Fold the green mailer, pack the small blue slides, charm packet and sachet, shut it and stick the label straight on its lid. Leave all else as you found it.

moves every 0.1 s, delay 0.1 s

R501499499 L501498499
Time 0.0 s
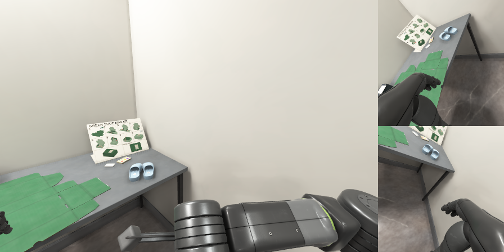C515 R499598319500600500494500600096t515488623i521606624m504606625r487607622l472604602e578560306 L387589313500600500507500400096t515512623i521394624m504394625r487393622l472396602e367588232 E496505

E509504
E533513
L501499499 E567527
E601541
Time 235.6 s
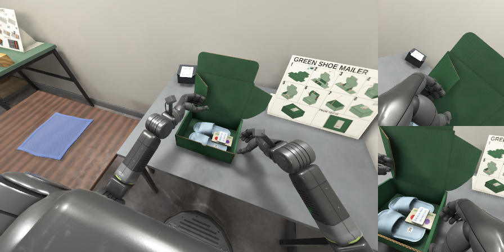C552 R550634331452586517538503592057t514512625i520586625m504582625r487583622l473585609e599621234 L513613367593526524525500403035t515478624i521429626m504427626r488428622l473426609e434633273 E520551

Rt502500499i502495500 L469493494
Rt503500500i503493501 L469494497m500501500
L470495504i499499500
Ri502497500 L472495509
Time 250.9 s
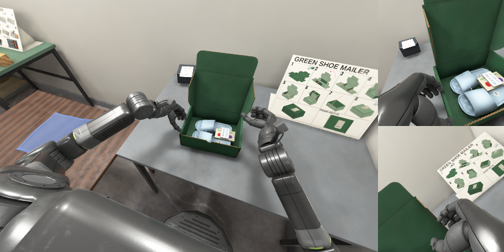C553 R556609349450526583586500552034t515522624i521571625m504572626r487572621l472574609e585629230 L490633356545588484475494403056t515489624i521418625m504417626r488417622l473415609e398603296 E520551

L500514498
L500513498497500502500i498498501
R501501502500500500500 Li497497501
hold
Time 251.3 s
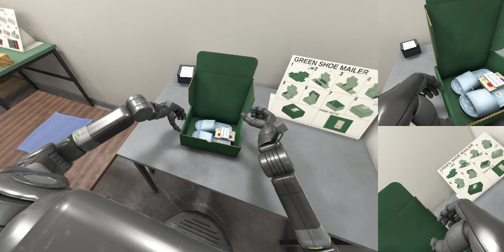C553 R556609350450526583586500552034t515522624i521572625m504572626r487572621l472574609e585629231 L489634357546588486476497403056t515489624i523419625m504417626r488417622l473415609e398604295 E520551

R502501501 L501511498
R506501499i501500500 L500503498498500502500i497496502
R510500498 L500494499499500501500i496496502
R512499501e512495498 L503491499499498500500i497496501
R511499505 L507489498499495500500i499499500
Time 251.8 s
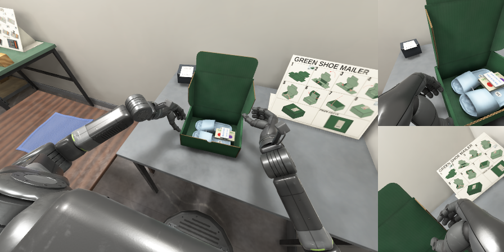C553 R557609349450526583586500552034t515522624i521571625m504572626r487572621l472574609e587628229 L489634356546588486476497403057t515489624i521418626m504417626r488417622l473415609e397603295 E520551

R507499508500498500500 L507494496498494500500i502502499
R502500509500496500500i499500500 L505498496498495500500
R499499508500495500500 L503502498499497500500
R498499505500496500500 L501505499
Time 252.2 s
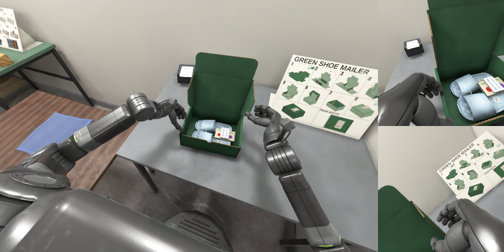C553 R560609352448526581584500554034t515522624i521571625m504572626r487572621l472574609e590626231 L491631355547587487483495402057t515489624i520417626m504417626r488417622l473415609e399605295 E520551

R499499503 L500508500
R500500501500499500500 L499511499
L499513499
L499516499
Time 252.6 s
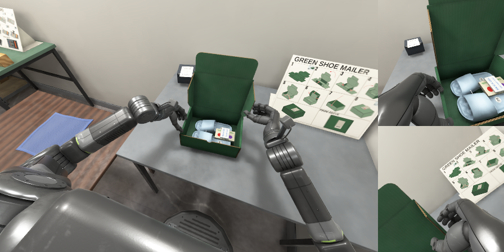C553 R559609353445526579582500557034t515522624i521571625m504572626r487572621l472574609e592625232 L491633355548587488484496401056t516489624i521418625m504417626r488417622l473415609e399606294 E520551

R501500500 L499517499
Lt496499500
hold
Lt494499501i497499500
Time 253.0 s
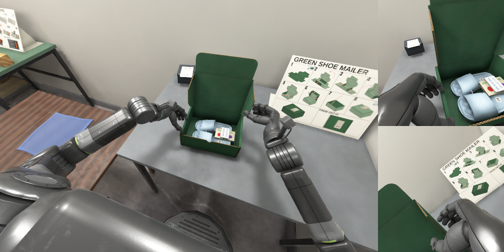C552 R559609353445526579582500557034t515522624i521571625m504572626r487572621l472574609e592625233 L491634357548587489483497402057t519490624i523418625m504417626r488417622l473415609e399606295 E520551

R499500502 Li497498500
R493501503500499500500 Lt493498501i496498500
R486501503500498500500 Lt492498500
R484502504500497500500 Li496498500
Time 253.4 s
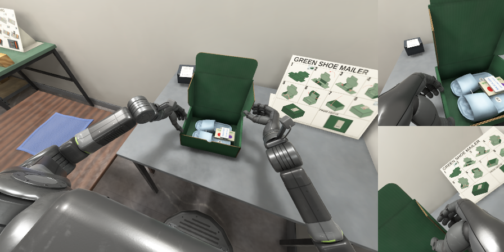C553 R558609353444526579582500558034t515522624i521571625m504572626r487572621l472574609e592625233 L491634356548587488483496402057t518489625i522418625m504417626r488417622l473415609e399606295 E520551

R484502504499497500500 Lt492498499
R485503506499497500500 Lt492498499i496498500
R485503508500496500500i501500500e499498508 Lt491498499
R486504510500496500500 Li497497500
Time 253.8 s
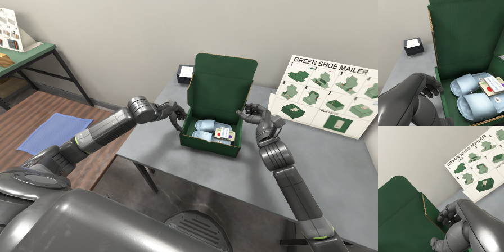C552 R551610355441526577579500561034t515522624i521572625m504572626r487572621l472574609e589626236 L491633356549587488483496402057t517489624i521418625m504417626r488417622l473415609e399606295 E520551

R487504512500497500500
R487504514500497500500 Lt491498500
R488504516i500499500
R489504517499499500500
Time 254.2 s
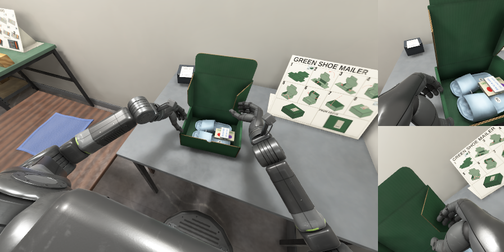C552 R545611358438526574576500565035t515522624i522572625m504572626r487572621l472574609e587626240 L491634357549587488483497402057t516489624i521418625m504417626r488417622l473415609e399606295 E520551

R488504518499499500500 Lt490498500
R490502519i499500500
R493502520
R497501520 Lt490498499
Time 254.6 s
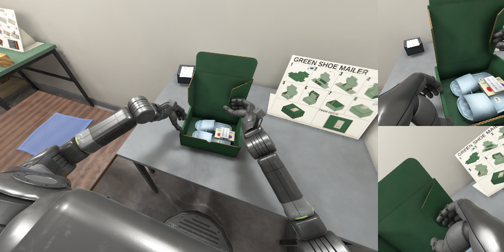C552 R541613365436526573575500566034t515522624i521571625m504572626r487572621l472574609e583625246 L491634356549587488483496402057t516489625i521418625m504417626r488417622l473415609e399606295 E520551

R500501521e497494516 Li498497501
R502500520e499493516 Lt489498499
R503500518e500493513 Lt489497499
R504500514e500495510
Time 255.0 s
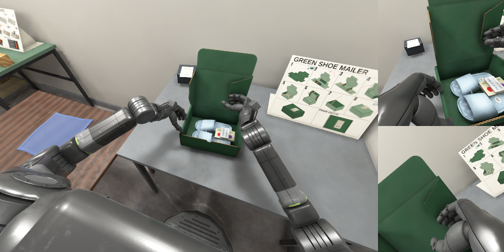C552 R540613372436526573575500566034t515522624i521571625m504571625r487572621l472574609e581623252 L491633357549587489483497401057t516489624i521418626m504417626r488417622l473415609e399606295 E520551

R503501511e500497507
R502500507e500498504 Li498496500
R500500502m501502500
R498501490m501503500 Lt488497499
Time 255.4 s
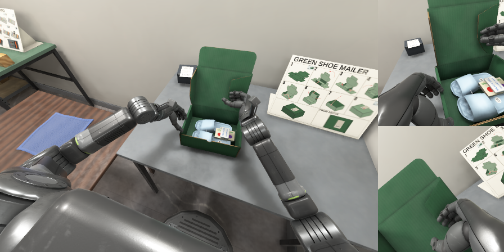C552 R541613376437526573575500566033t515522624i521571625m504570625r487572621l472574609e581622255 L491633356549587489484497401056t516489624i521418626m504417626r488417622l473415609e399606295 E520551

R496502478
R500501471
R507500470m500502500e513507473
R514498472m499500500e520502474 Li498496500
